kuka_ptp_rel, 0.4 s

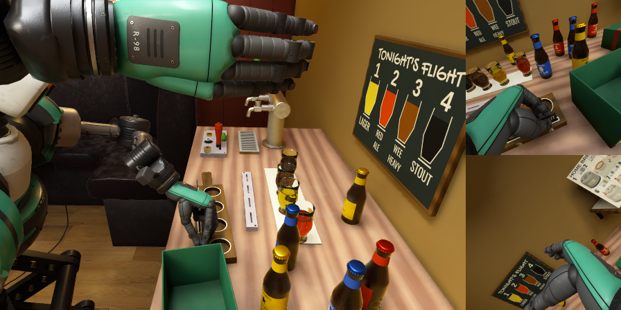R joints 50 98 23 129 72 -62 140, 497 -276 488, 79 61 -4, 61 -79 -6, 96, tips 15 -12 123, 21 106 124, 4 106 125, -13 107 122, -28 104 102. L joints 88 28 -75 125 38 -79 88, 477 -90 41, 0 -37 -93, -98 17 -7, 0, tips 16 -39 125, 24 -53 126, 7 -53 126, -10 -41 60, -22 -41 54. Torso joints 97. Base. Camera 375 -580 509, 29 84 -46, 95 -32 3

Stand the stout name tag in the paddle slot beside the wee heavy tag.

L: GRIP(3.5)
L: SET_thumb({thumb_x -0.2, thumb_y 7.8, thumb_z 0.5})
L: SET_index({index_x 0.0, index_y -5.0, index_z 0.2})
L: SET_middle({middle_x 0.9, middle_y -5.4, middle_z -0.5})
